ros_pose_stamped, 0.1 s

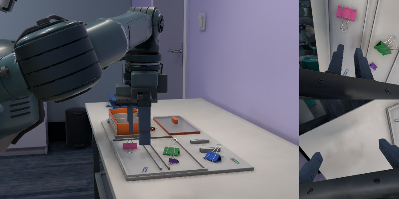R 393 -136 959, 0 0 -100, 0 100 0, 110. L 380 161 888, 0 1 -100, 100 3 0, 22. Base. Camera 377 -887 1157, 4 98 -18, 100 -4 0
right_pose: {position: {x: 0.3935, y: -0.1361, z: 0.9585}, orientation: {x: 0.000, y: -1.000, z: -0.001, w: 0.000}}
right_gripper: {position: 0.1100}
left_pose: {position: {x: 0.3801, y: 0.1614, z: 0.8882}, orientation: {x: -0.696, y: -0.718, z: -0.003, w: 0.002}}
left_gripper: {position: 0.0216}
base: {forward: 0.0000, left: 0.0000, turn_left: 0.000}

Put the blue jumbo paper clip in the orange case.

right_pose: {position: {x: 0.3934, y: -0.1363, z: 0.9583}, orientation: {x: 0.000, y: -1.000, z: -0.002, w: 0.000}}
left_pose: {position: {x: 0.3895, y: 0.1076, z: 0.8861}, orientation: {x: -0.730, y: -0.683, z: -0.003, w: 0.002}}
base: {forward: -0.0001, left: 0.0000, turn_left: 0.000}
